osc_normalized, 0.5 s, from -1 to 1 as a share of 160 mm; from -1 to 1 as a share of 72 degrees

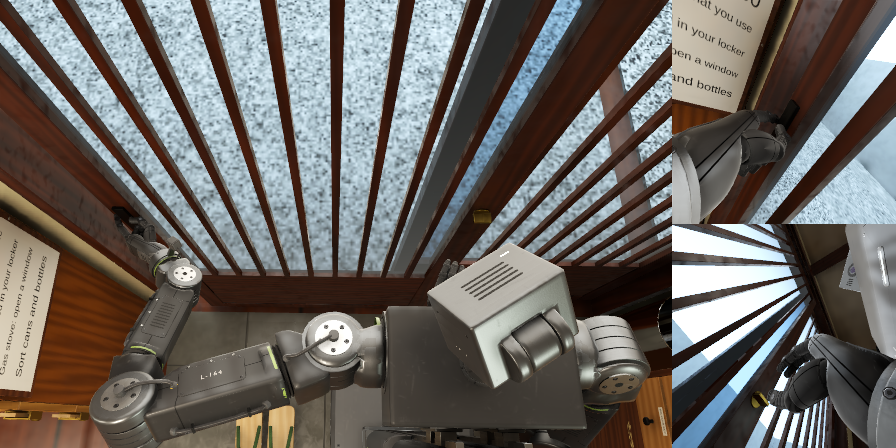R 254 -11 981, 94 -34 2, 1 7 100, 26, tips 13 21 104, 18 59 105, 4 59 105, -11 60 102, -23 61 92. L 367 615 943, 93 6 -37, 6 -100 -2, 0, tips 28 -65 79, 24 -101 97, 5 -33 54, -8 -32 49, -18 -31 46. Camera -33 212 1982, 35 0 -94, 1 -100 0

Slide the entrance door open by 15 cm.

[-0.002, 0.007, 0.001, 0.000, 0.000, 0.000, 0.35, 0.000, 0.000, 0.000, 0.000, 0.000, 0.000, 0.000, 0.000, 0.000, 0.000, 0.000, 0.000, 0.000, 0.000, 0.000, -0.006, -0.222, 0.000, 0.000, 0.000, 0.000, 1.00, 0.000, 0.000, 0.000, -0.001, 0.032, 0.002, 0.000, 0.000, 0.000, 0.000, 0.000, 0.000, 0.000, 0.000, 0.000]
